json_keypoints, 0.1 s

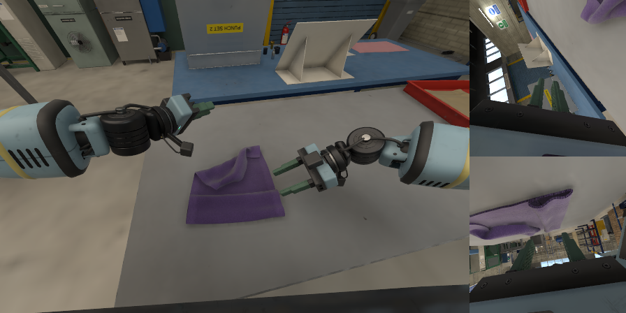R 452 -144 90, -7 84 -53, -100 -8 0, 55. L 611 50 222, 72 -65 -24, 26 57 -78, 16. Base. Head -3 48. Camera 204 -4 477, 67 -3 -74, -5 -100 0
{"right": {"points": [460.6, -245.4, 153.5, 489.5, -141.2, 89.4, 415.0, -147.3, 89.6]}, "left": {"points": [523.8, 127.7, 250.5, 615.1, 59.9, 208.4, 605.9, 39.6, 236.2]}, "base": [0.0, 0.0, 0.000], "head": [-0.052, 0.840]}

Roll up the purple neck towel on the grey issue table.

{"right": {"points": [460.6, -245.3, 152.9, 489.4, -141.0, 88.9, 414.9, -147.1, 89.1]}, "left": {"points": [510.6, 140.7, 234.3, 591.7, 58.2, 198.1, 572.5, 37.5, 219.7]}, "base": [0.1, -0.1, 0.000]}
